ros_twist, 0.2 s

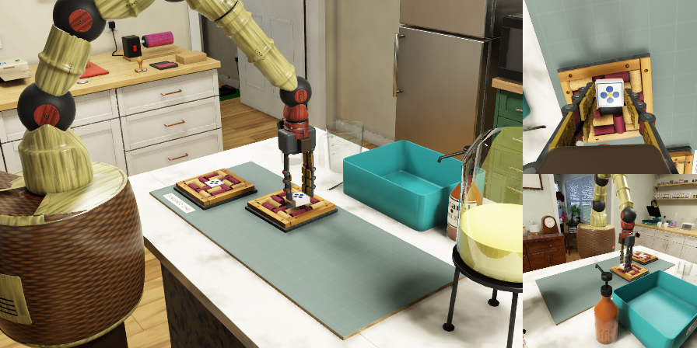R 490 -401 90, 0 0 -100, -88 48 0, 45. Base. Camera -879 -1191 832, 76 51 -40, 54 -84 -5

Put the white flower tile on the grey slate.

twist: {linear: {x: 0.075, y: 0.131, z: -0.012}, angular: {x: -0.01, y: -0.03, z: 0.44}}
gripper: {position: 0.042}
cmd_vel: {linear: {x: 0.000, y: 0.000}, angular: {z: 0.00}}
